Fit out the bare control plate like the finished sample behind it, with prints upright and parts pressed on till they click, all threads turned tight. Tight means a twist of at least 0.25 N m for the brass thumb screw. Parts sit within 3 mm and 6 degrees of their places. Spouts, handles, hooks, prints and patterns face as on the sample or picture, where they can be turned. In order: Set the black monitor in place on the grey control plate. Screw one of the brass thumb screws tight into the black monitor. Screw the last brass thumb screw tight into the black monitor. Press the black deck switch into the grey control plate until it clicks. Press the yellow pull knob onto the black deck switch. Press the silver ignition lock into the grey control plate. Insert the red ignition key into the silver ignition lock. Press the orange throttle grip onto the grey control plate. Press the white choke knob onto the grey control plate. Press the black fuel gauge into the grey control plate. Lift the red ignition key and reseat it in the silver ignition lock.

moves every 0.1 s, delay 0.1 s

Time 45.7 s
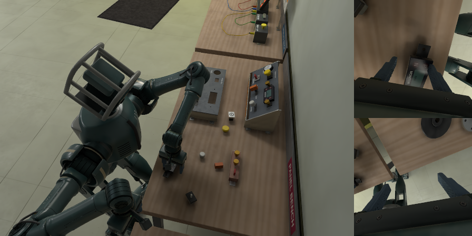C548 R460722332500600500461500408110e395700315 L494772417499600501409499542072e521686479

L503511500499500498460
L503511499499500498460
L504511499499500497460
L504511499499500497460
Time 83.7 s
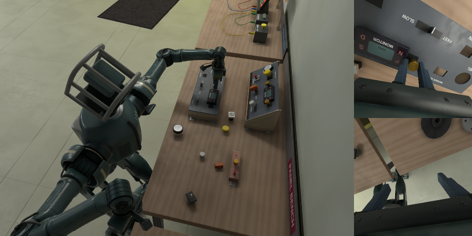C548 R461722332500600500461500408110e396701315 L553761547500600500502500600024e482725564

L499500500500499500500
L500500500500484500500
L500500500500461500500
L500500500500446500500
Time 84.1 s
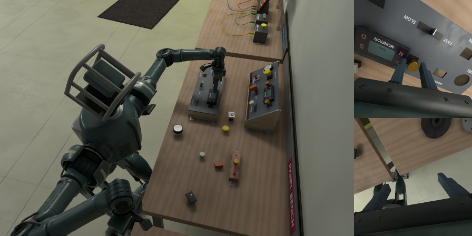C548 R461722332500600500461500408110e396701315 L553762547500600500485500599032e482725564

L500500500501442499500
L500500500501442499500
L500500500500442500500
L500500500499441500500
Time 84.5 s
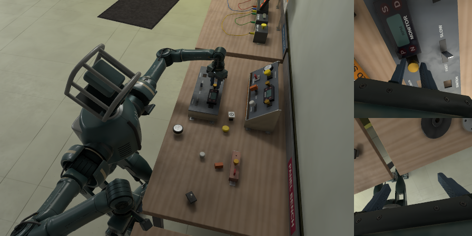C548 R461722332500600500461500408110e396701315 L553762547500600501415500553032e482724564

L500500500500442499500
L500499500501442499500
L500499500500441500500e501502501
L500500500500441500500
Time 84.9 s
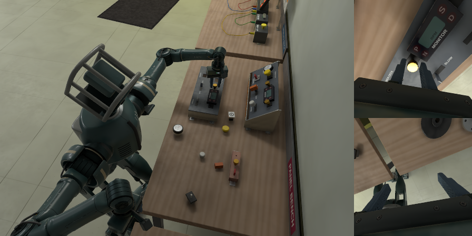C548 R461722332500600500461500408110e396701315 L553761547500600501405500470032e482724564

L500500500500442499500
L500500500500442500500
L500500500500442500500
L500500500501441500500
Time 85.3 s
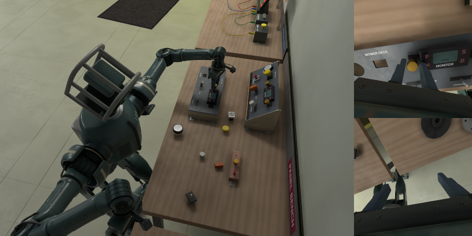C548 R461722332500600500461500408110e396701315 L553761547500600500462500408032e482724564

L500500500501441499500
L500500500500442499500e500502501
L500500500500441500500
L500500500500442500500
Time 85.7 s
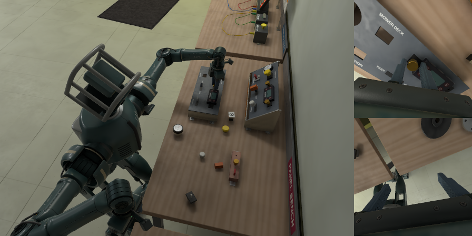C548 R461722332500600500461500408110e396701315 L553761547500600500547500412032e482725564

L500500500500442500500
L500500500500442499500
L500500500500441500500
L500500500500442500500
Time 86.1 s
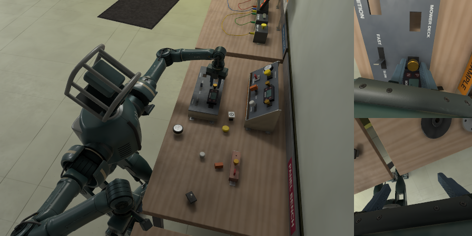C548 R461722332500600500461500408110e396701315 L553761547500600500598500479032e482724564

L500500500500442500500
L500500500501457500500
L500500500500479500500e502503500
hold
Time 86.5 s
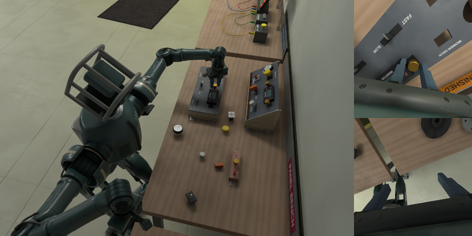C548 R461722332500600500461500408110e396701315 L553761547500600501588500548032e482724564

L500500500500500500500
L500500500500501500468
hold
L500500500
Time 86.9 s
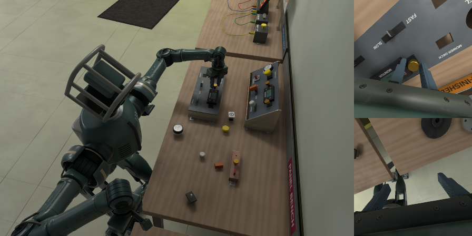C548 R461722332500600500461500408110e396701315 L553761547500600500587500548028e482725564

hold
hold
L499500500500514500500
L499500500500535500500
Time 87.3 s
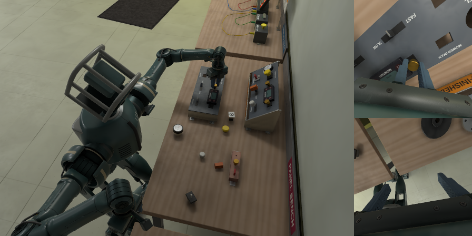C548 R461722332500600500461500408110e396701315 L553761547500600500589500546023e482725564

L499500500500549501500
L500500500500554501500
L500500500500555500500
L500500500500554500500
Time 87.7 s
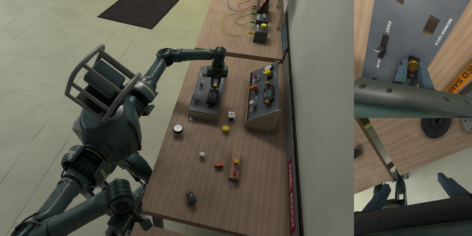C548 R461722332500600500461500408110e396701315 L553761547500600500597500477023e482724564

L500500500500554501500
L500500500500554501500
L500500500500554500500
Re500500499 L500500499500554500500e501503500
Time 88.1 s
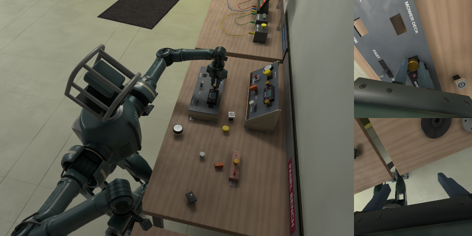C548 R461722332500600500461500408110e396701315 L553761547500600500550500413023e482724564

L500500499500554500500
L501500499500554500500
L500500499500553501500
L500500499500554501500
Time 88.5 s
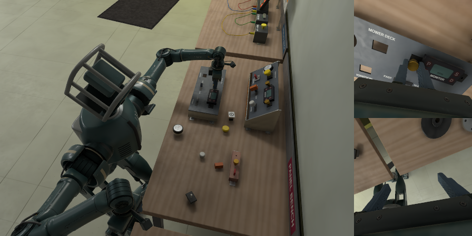C548 R461722332500600500461500408110e396701315 L553761547500600500473501404023e482725564

L500500499500555501500
L500500499499554500500
L500500498499554501500
L500500498500554501500
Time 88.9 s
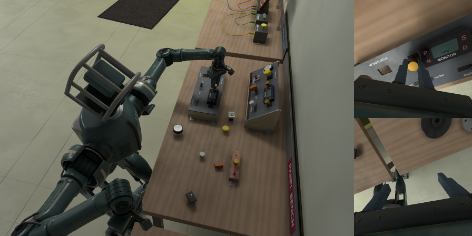C548 R461722332500600500461500408110e396701315 L553761548500600501412501453023e482724564

L500500498500554501500
L500500498499555501500
L500500498499555501500e501502501
L499500498499554501500
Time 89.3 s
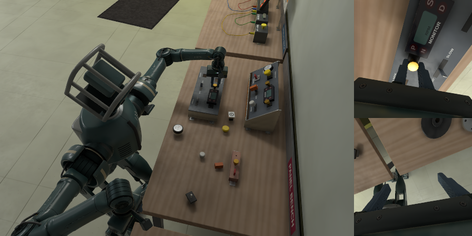C548 R461722332500600500461500408110e396701315 L553761548501600501405500531023e482724564

L499500498500554501500
L499500498500554501500
L499500498500554501500
L499500498500554502500
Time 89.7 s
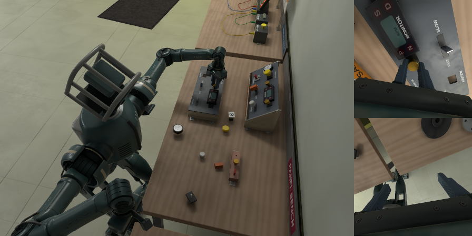C548 R461722332500600500461500408110e396701315 L553761547501600501457500590023e482724564

L499500499500540502500
L499500499500519501500
hold
hold
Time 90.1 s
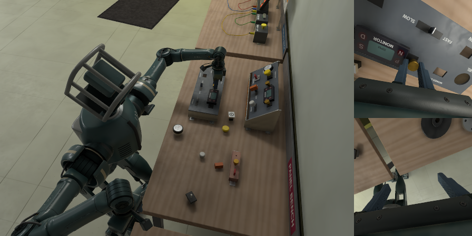C548 R461722332500600500461500408110e396701315 L553761547500600500502500600023e482724564

L500500500500500500500
hold
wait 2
L500500500500500500510
L500500500500500500509
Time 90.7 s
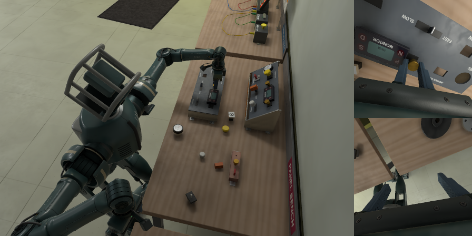C548 R461722332500600500461500408110e396701315 L553761547500600500502500600024e482724564

hold
hold
L500500500500497500500
L499500499500478500500
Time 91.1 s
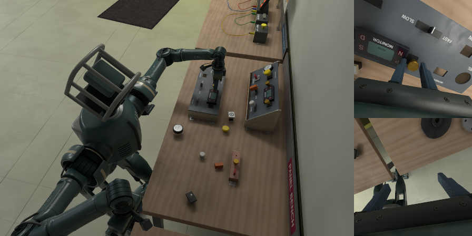C548 R461722332500600500461500408110e396701315 L553761547500600500502500600032e482724564

L499500499500456500500
L500500500500445500500
L500500500500443500500
L500501500500443500500
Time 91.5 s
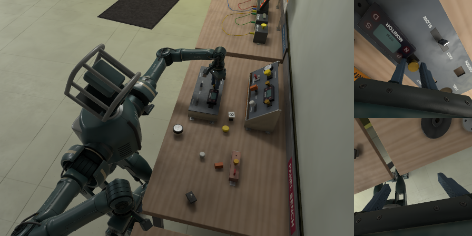C548 R461722332500600500461500408110e396701315 L553761547500600500441500581032e482724564

L500500500500443499500
L500500500500442499500
L499500500500442500500
L500500500500443500500
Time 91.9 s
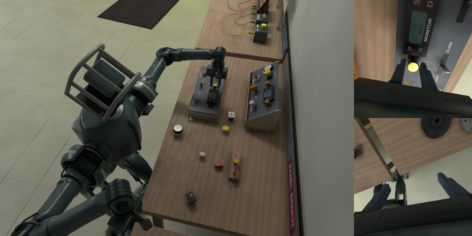C548 R461722332500600500461500408110e396701315 L553762547500600500400500509032e482723564

L500500500500443500500e501503501
L500500500500443500500
L500500500501443500500
L500500500501442500500
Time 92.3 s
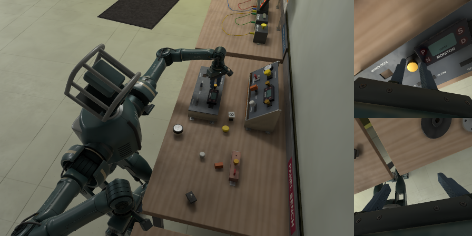C548 R461722332500600500461500408110e396701315 L553761547500600500428500430032e482724564

L500500499500443499500
L500500500500443499500
L500500500500443500500
L500500500500442500500
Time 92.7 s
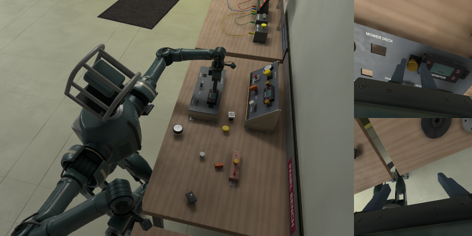C548 R461722332500600500461500408110e396701315 L553762547500600500505500400032e482723564

L500500500500442500500
L500500500501443500500e501503501
L500500500501443500500
L501500499500443499500
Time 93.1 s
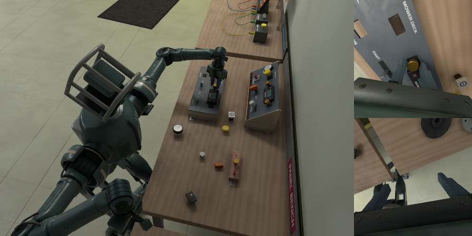C548 R461722332500600500461500408110e396701315 L553762547500600500579500439032e482724564

L500500500500445499500
L500500500500464500500
L500500500500486500500
hold
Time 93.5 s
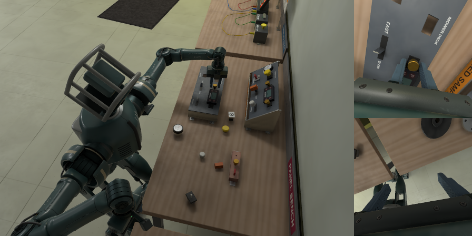C548 R461722332500600500461500408110e396701315 L553762547500600500600500498032e482724564

hold
L500500500500500500468
hold
hold
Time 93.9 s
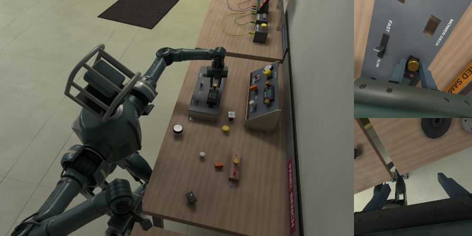C548 R461722332500600500461500408110e396701315 L553762547500600500600500499025e482724564

hold
L500500500500503500500
L500500500500519501500
L500500500500538501500
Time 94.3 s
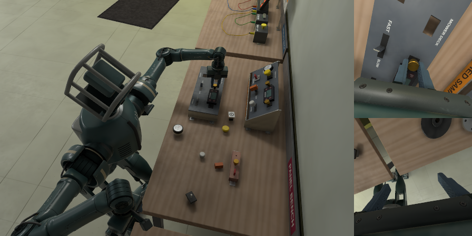C548 R461722332500600500461500408110e396701315 L553762547500600500600500494023e482724564

L500500500500548501500
L500500500500550500500
L500500500500550500500
L500500500500551501500
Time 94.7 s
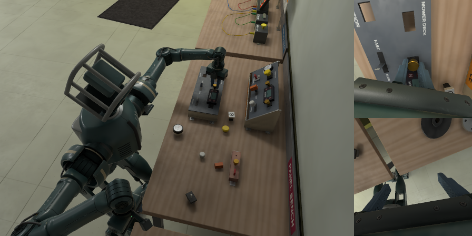C548 R461722332500600500461500408110e396701315 L553762547500600501572500431023e482723564

L501500500500551501500e502503500
L501500500500551501500
L501500499500551500500
L501500499500551500500
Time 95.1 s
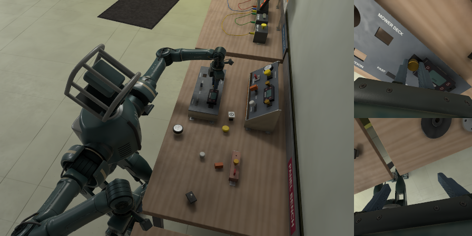C548 R461722332500600500461500408110e396701315 L552762547500600501505501400023e482724564

L501500499499550500500
L501500499499551500500
L501500498499551500500
L501500498499551501500
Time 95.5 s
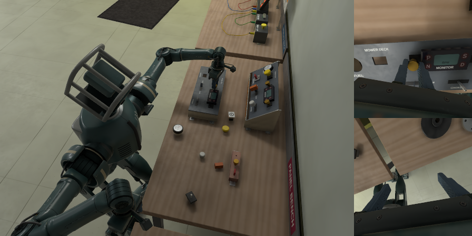C548 R461722332500600500461500408110e396701315 L553762548500600501435501424023e482723564

L501500498499551501500
L500500498499550500500e501503501
L500500498499551500500
L500500497499550501500
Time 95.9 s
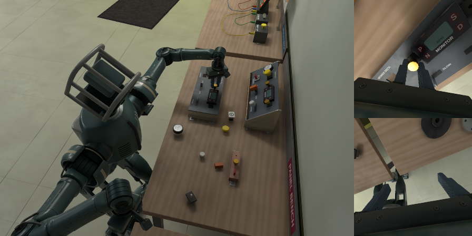C548 R461722332500600500461500408110e396701315 L553762548500600501401500489023e482724564

L500499497500543501500
L500499497500535501500
L499499498499530501500
L499499498499529501500
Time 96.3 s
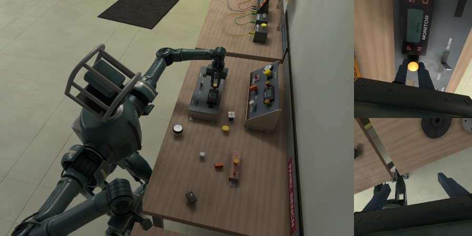C548 R461722332500600500461500408110e396701315 L553762548501600501412500547023e482724564

L499499498500530501500
L499499498500529501500
L499499498500523501500
L499499498499516500500
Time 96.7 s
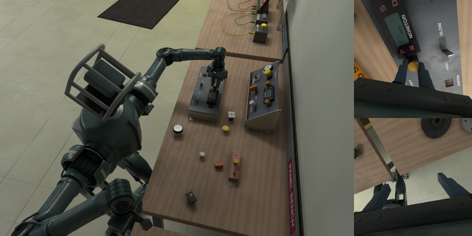C548 R461722332500600500461500408110e396701315 L553762547500600501438499578023e482724564

L500500500500496500500
hold
hold
hold
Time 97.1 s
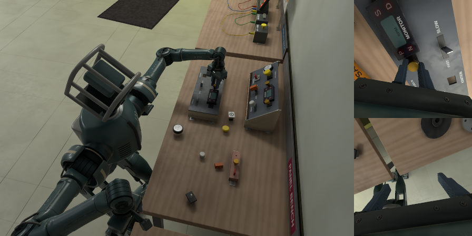C548 R461722332500600500461500408110e396701315 L553762547500600501438499578023e482723564

hold
L500500500500504500500
L500500500500508500500
L500500500500508500500
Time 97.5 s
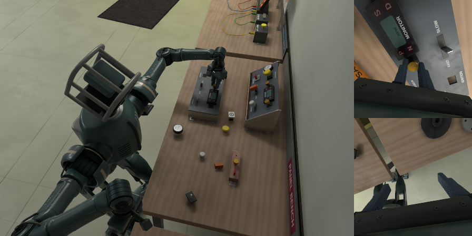C548 R461722332500600500461500408110e396701315 L553762547500600501441500581023e482723564

hold
hold
L500500500500506500500
L500500500500509500500
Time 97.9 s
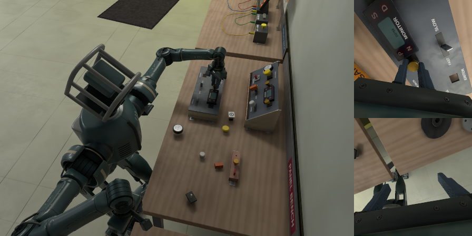C548 R461722332500600500461500408110e396701315 L553762547500600501446500584023e482723564

L500500500500507500500
hold
hold
L500500500500506500500
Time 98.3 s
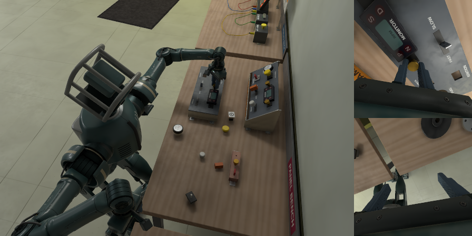C548 R461722332500600500461500408110e396701315 L553762547501600501451500587023e482723564

L500500500500510500500
L500500500500508500500
hold
hold
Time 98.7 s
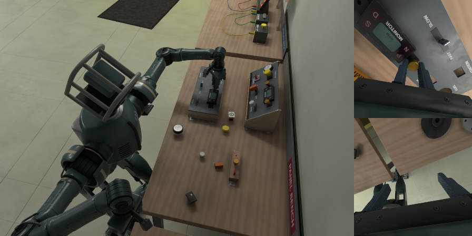C548 R461722332500600500461500408110e396701315 L553762547501600500459500591023e482723564

L500500500501501501510
L500500500501501501508
L500500500500500500500
hold
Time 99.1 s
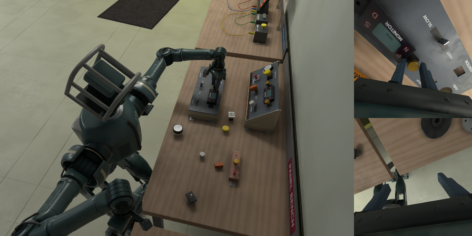C548 R461722332500600500461500408110e396701315 L553762547500600501460499591031e482723564

L499500500500496500500
L500500500500478500500
L500500500500459499500
L500500500500450499500
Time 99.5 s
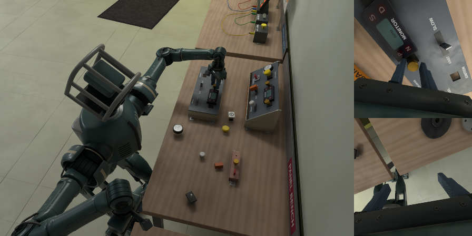C548 R461722332500600500461500408110e396701315 L553762547500600501433500574031e482723564

L500500500500448500500
L500500500500447500500
L500500500500447499500
L500499500500447499500
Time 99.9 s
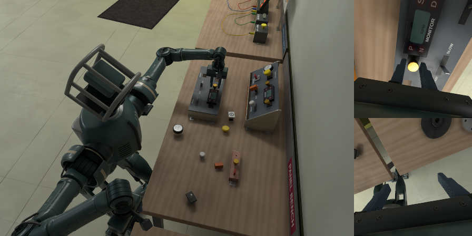C548 R461722332500600500461500408110e396701315 L553762547500600501400500505031e482723564

L500500500500451499500
L500500500500470500500e502502500
L500500500500489500500
hold
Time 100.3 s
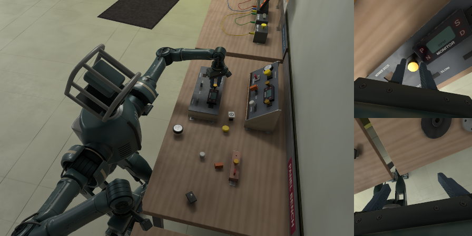C548 R461722332500600500461500408110e396701315 L553762547500600501409500460031e482723564

hold
L500500500500500500468
hold
hold
hold
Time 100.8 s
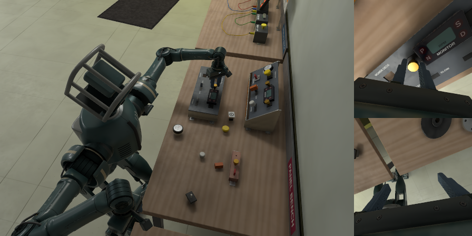C548 R461722332500600500461500408110e396701315 L553762547500600501409500459024e482723564

L500500500500502500500
L500500500500513500500
L500500500500523500500
L500500500500521500500
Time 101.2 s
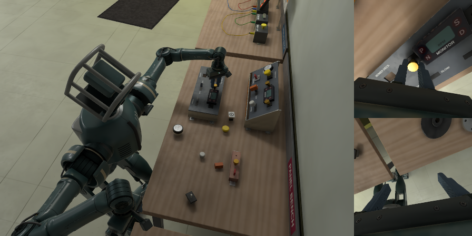C548 R461722332500600500461500408110e396701315 L553762547500600501404500471024e482723564

L500500500500514500500
L500500500500511500500
L500500500500511500500
L500500500500511500500
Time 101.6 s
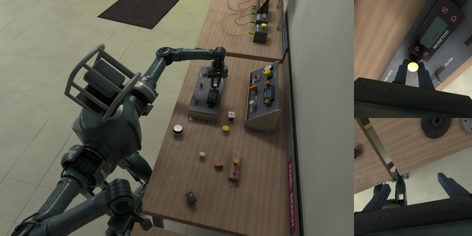C548 R461722332500600500461500408110e396701315 L553762547500600501400500492023e482723564

L500500500500498500500
hold
hold
L500500500500499500500
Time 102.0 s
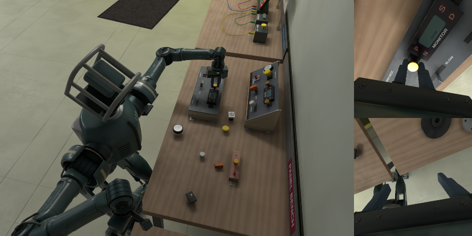C548 R461722332500600500461500408110e396701315 L553762547500600501400500492023e482723564

hold
L500500500500501500500
L500500500500505500500
L500500500500509500500
hold
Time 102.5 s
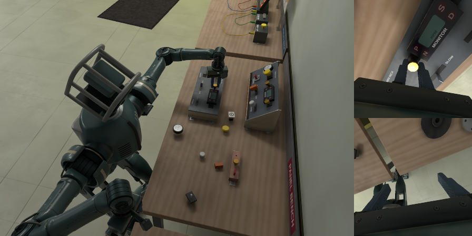C548 R461722332500600500461500408110e396701315 L553762547500600501400500497023e482723564

hold
L500500500500506500500
L500500500500510500500
L500500500500508500500
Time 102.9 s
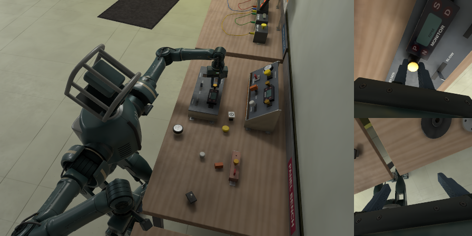C548 R461722332500600500461500408110e396701315 L553762547501600501400500505024e482723564

hold
hold
L500500500500506500500
L500500500500510500500
